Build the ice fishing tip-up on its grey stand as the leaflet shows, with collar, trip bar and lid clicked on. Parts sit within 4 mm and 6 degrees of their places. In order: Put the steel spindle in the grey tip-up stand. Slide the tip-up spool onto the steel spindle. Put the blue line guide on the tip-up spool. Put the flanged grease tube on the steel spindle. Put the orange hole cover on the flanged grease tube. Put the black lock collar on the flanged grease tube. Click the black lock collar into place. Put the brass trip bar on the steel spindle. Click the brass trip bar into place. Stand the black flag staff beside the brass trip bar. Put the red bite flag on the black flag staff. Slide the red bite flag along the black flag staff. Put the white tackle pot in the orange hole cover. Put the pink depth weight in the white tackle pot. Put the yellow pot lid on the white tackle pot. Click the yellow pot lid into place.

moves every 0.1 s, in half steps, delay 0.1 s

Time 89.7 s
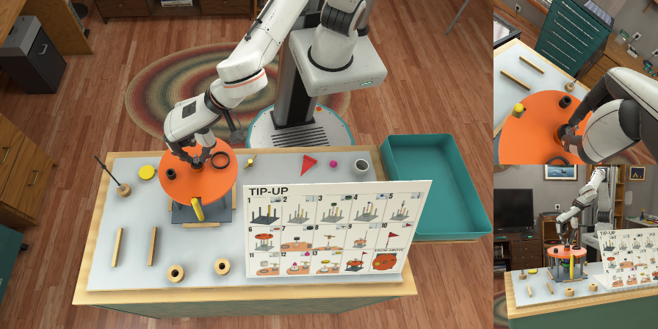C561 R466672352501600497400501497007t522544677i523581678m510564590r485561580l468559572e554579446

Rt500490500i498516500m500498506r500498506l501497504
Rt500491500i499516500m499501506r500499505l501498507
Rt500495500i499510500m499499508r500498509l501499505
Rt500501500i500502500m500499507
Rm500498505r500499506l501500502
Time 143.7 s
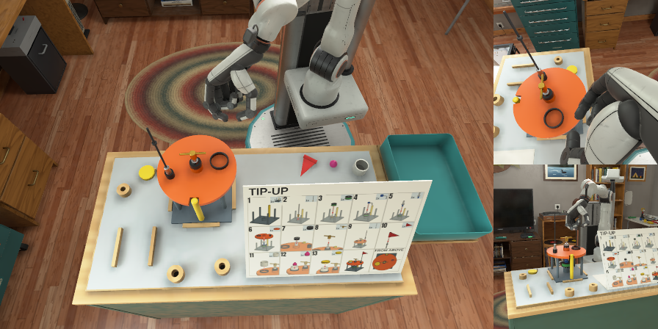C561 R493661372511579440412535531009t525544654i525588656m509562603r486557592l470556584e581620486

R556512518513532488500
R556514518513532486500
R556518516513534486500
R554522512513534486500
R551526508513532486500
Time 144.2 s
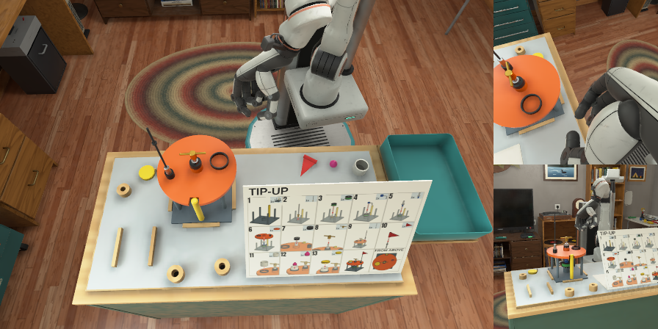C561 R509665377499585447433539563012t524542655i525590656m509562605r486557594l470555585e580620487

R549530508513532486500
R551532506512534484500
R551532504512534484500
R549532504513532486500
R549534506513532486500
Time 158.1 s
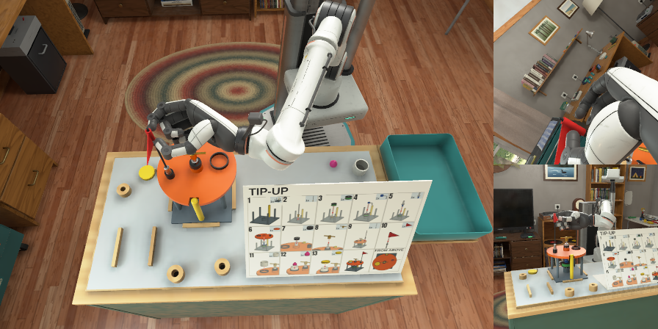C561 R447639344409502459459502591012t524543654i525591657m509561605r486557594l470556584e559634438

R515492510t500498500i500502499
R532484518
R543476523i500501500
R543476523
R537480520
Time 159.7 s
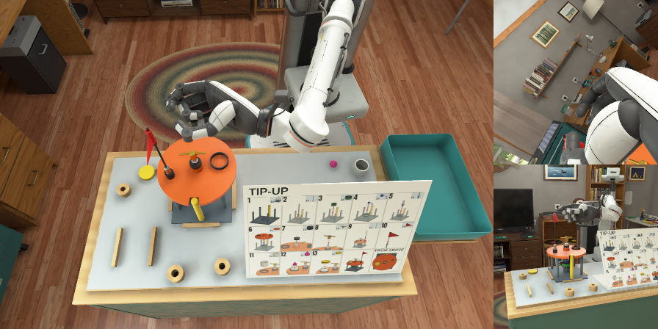C561 R459628350409501459459502591014t524541654i525592657m509562606r486557594l470556585e565625446

R500452504e497470478
R500460504e497472476
R500466502e497472476
R502476502e497474476
hold
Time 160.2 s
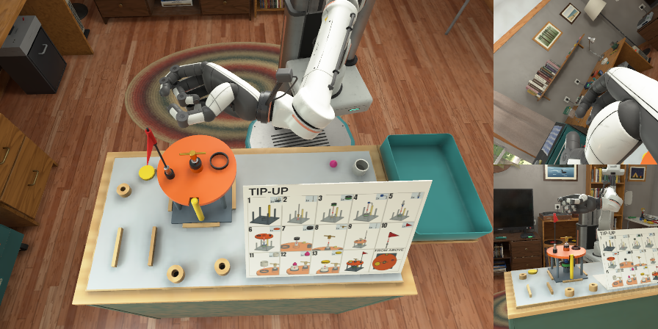C561 R459616350409502459459502591014t524541654i525592657m509562606r486557594l470556585e565614446

R500500504
hold
hold
hold
R497496506504492500500t500499500i500501500
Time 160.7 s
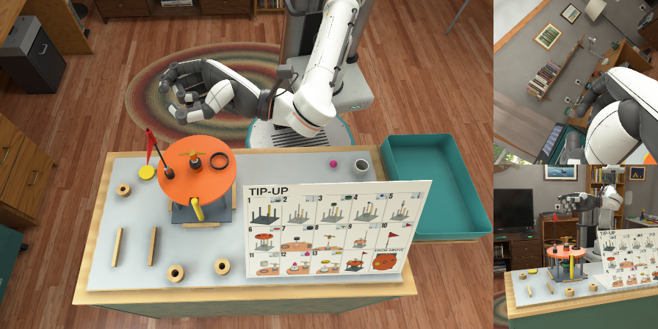C561 R459615350409502459459502591014t524541654i525592657m509562606r486557594l470556585e565611446

R495492507506486497500
R491486511508480497500
R489484511510476497500
R489482511512474497500
R491484509512474497500
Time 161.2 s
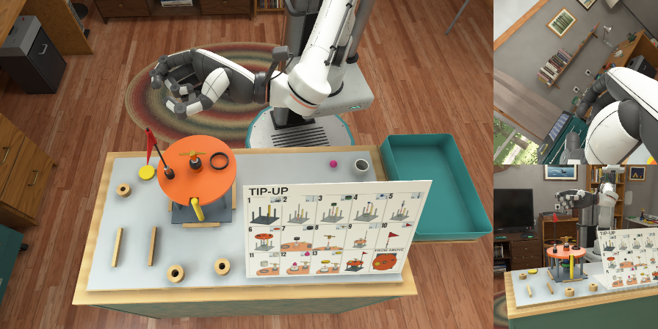C561 R457612350417507445445497583016t524540654i525593657m509562606r486557594l470556585e567608455

R489484509512474497500
R489484509512474497500
R489484509511476495500
R489484509511476495500
R489486509510476497500
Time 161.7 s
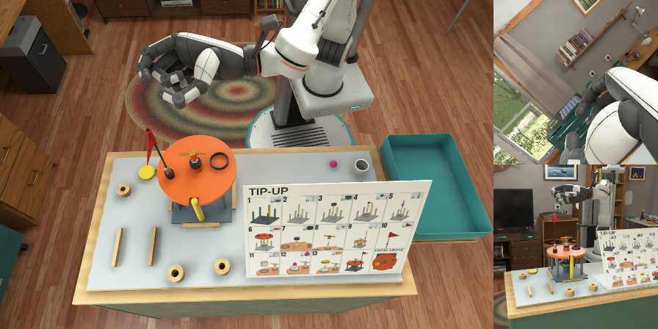C561 R455608350432516428427491567016t524540654i525593657m509562606r486557594l470556585e571604468

R489488509510476497500
R489488509510478497500
R489488509512478497500
R489490507510478497500
R489492507510480499500
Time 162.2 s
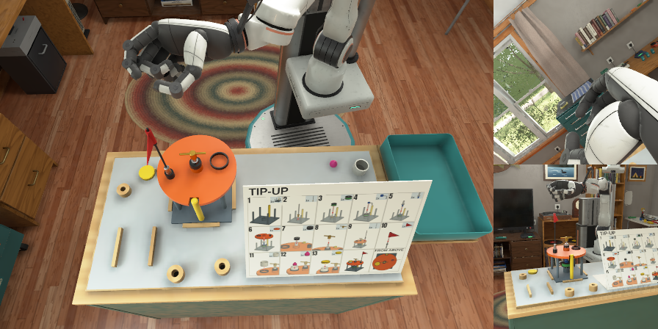C561 R453605350452526416413488547016t524540654i525593657m509562606r486557594l470556585e574603476

R489496507508482499500
R491494507506484497500
R493496507506486497500
R495498507506488499500
R495498505506490499500
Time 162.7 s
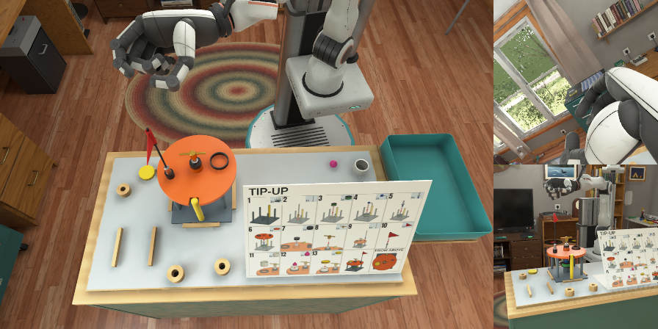C561 R451605351465532412406487533016t524540654i525593657m509562606r486557594l470556585e574603478

R495498507504492500500
R495500507504492500500
R495500507504492500500
R495500505502494498500
R496500504502494498500
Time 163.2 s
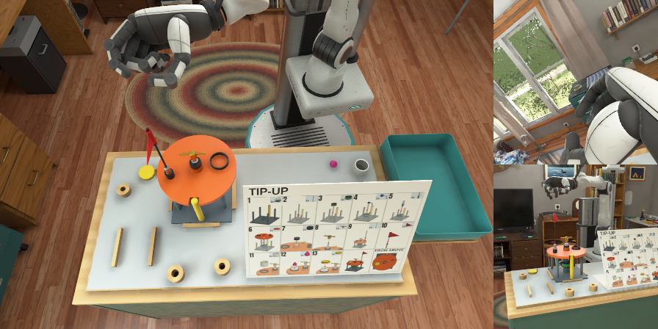C561 R450605351471535411404487526016t524540654i525593657m509562606r486557594l470556585e573603477

R495500507504494500500
R493500509504494500500
R495500507502492500500
R495500507502492500500
R495502507504494498500
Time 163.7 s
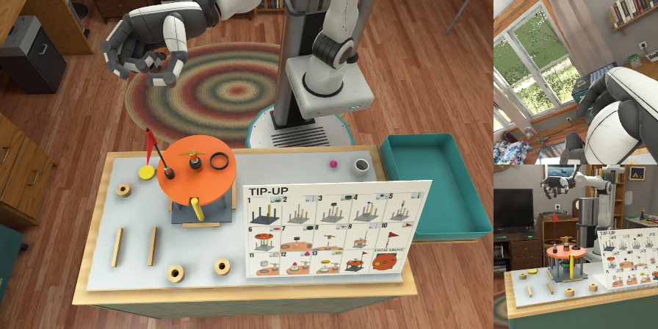C561 R450605351476537410403487520016t524540654i525593657m509562606r486557594l470556585e572603477

R495502507504494498500
R495502507502494500500
R493502509502492500500
R493504509504492500500
R493504509504492500500
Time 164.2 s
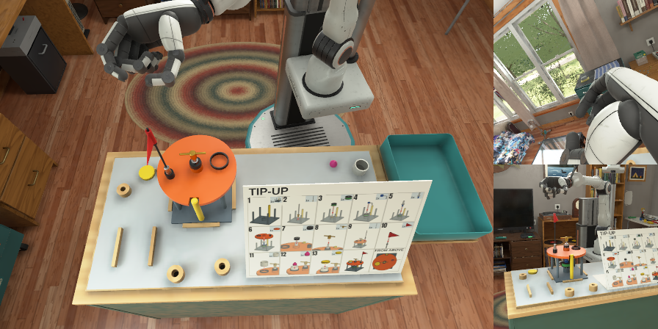C561 R449606351482540410402488514016t524540654i525593657m509562606r486557594l470556585e570603476

R495506507504492498500
R495506507504490498500
R493508507504490500500
R493508505504490500500
R493510505506488499500
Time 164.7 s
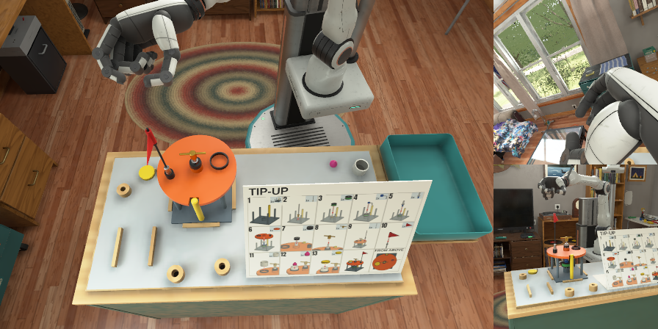C561 R448607351491544411401488505016t524540654i525593657m509562606r486557594l470556585e568604475

R493514505506486497500
R493514505506484497500
R491518505508482497500
R489524505508478497500
R486530504510476497500
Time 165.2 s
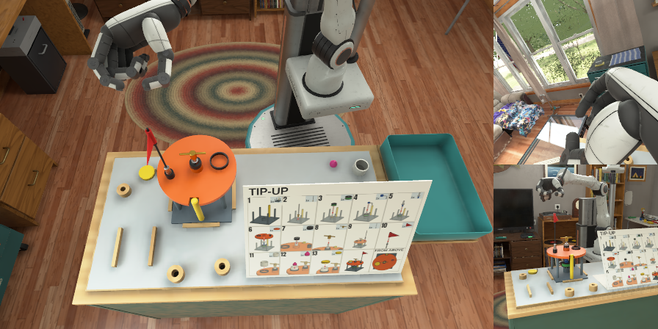C561 R446612351507551414401491487016t524540654i525593657m509562606r486557594l470556585e559605471

R486536502510474497500
R486540502512472497500
R484546504512472497500
R486546502512472497500
R490546501510476497500
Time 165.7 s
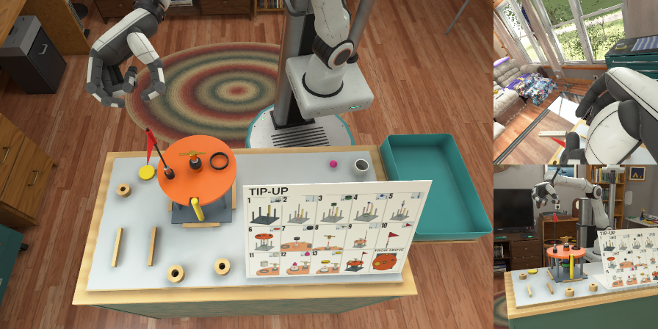C561 R444622351527558424407497464016t524540654i525593657m509562606r486557594l470556585e547610466

R496544496508480497500
R507540489504486498500
R516534484502492500500
R515520490
hold
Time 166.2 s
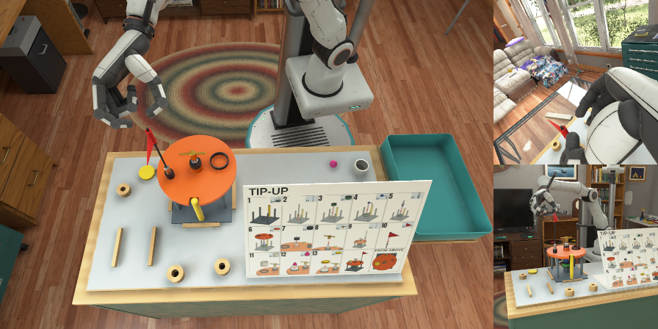C561 R445633348539562432413500451016t524540654i525593657m509562606r486557594l470556585e537615462

hold
hold
R504504500500504500500
R505508495500508500500
R509510493500510500500
R509512493500510500500
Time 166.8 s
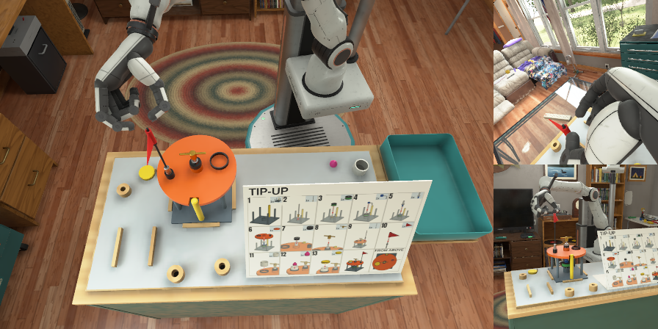C561 R446634347536562430411501454016t524540654i525593657m509562606r486557594l470556585e541614462

R511514491500510500500
R513516488500508500500
R516518486
R515518488500502500500
R509510495
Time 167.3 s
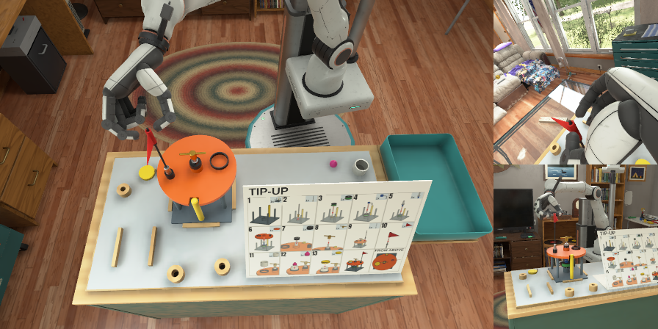C561 R448638343532562428408501460016t524540654i525593657m509562606r486557594l470556585e545612462

R504502502
hold
Rt500503500i500497500
Rt500505500i500495500
Rt500505500i500495500
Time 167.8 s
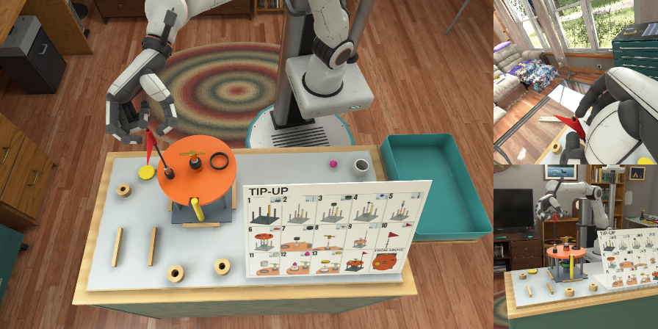C561 R449639342531562428408501461012t524543654i525591657m509562606r486557594l470556585e545612462

Ri501495500
Ri501495500
Rt500502500i501495500
Rt500503500i500495500
Rt500503500i500495500
